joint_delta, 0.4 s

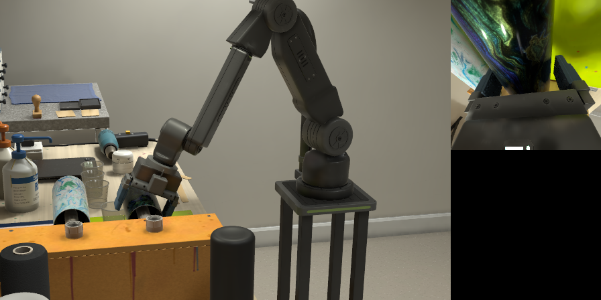R joints -15 24 127 -46 10 -29, 439 62 918, 41 -1 -91, -91 2 -41, 94. Camera 620 1566 1502, -23 -93 -28, -97 23 1

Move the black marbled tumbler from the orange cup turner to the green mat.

R500499500504501497460
